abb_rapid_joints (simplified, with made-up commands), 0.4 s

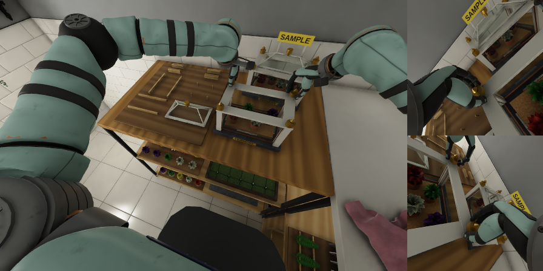R joints 78 48 -48 86 93 -82 37, 622 -114 150, 0 -2 -100, 80 60 -1, 25, tips 13 22 104, 18 60 106, 3 59 105. L joints 105 50 -89 88 89 -72 88, 633 105 150, 0 -1 -100, -100 3 0, 24, tips 14 -21 104, 20 -58 105, 5 -58 105. Torso joints 204. Base. Head 20 47. Camera 157 27 493, 50 23 -83, 34 -94 -6
T_ROB_R: MoveAbsJ [78.0,47.6,-48.3,86.0,93.1,-82.1,37.5], v10, fine, tool0;
T_ROB_R: g_MoveTo 25.2;
T_ROB_R: Set_thumb [12.7,21.7,104.3];
T_ROB_R: Set_index [18.3,60.4,106.1];
T_ROB_R: Set_middle [2.7,58.7,105.1];
T_ROB_L: MoveAbsJ [104.5,49.9,-89.0,87.9,88.7,-72.2,88.2], v10, fine, tool0;
T_ROB_L: g_MoveTo 24.4;
T_ROB_L: Set_thumb [13.8,-21.2,104.4];
T_ROB_L: Set_index [19.9,-57.9,105.1];
T_ROB_L: Set_middle [4.8,-58.4,105.5];
Set_torso [204.3];
Set_base [0.0,0.0,0.0];
Set_head [20.1,47.0];

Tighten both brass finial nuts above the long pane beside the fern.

T_ROB_R: MoveAbsJ [81.8,37.2,-40.9,57.0,127.3,-101.4,-23.0], v300, fine, tool0;
T_ROB_R: g_MoveTo 21.0;
T_ROB_R: Set_thumb [12.6,23.9,104.2];
T_ROB_R: Set_index [17.3,54.3,105.0];
T_ROB_R: Set_middle [3.7,55.8,105.1];
T_ROB_L: MoveAbsJ [114.1,33.4,-101.7,71.6,110.9,-102.2,142.4], v200, fine, tool0;
T_ROB_L: g_MoveTo 20.7;
T_ROB_L: Set_thumb [12.6,-24.4,104.4];
T_ROB_L: Set_index [19.8,-55.4,105.1];
T_ROB_L: Set_middle [5.8,-54.9,105.5];
Set_torso [205.2];
Set_base [-0.2,-0.1,0.0];
Set_head [20.0,47.0];
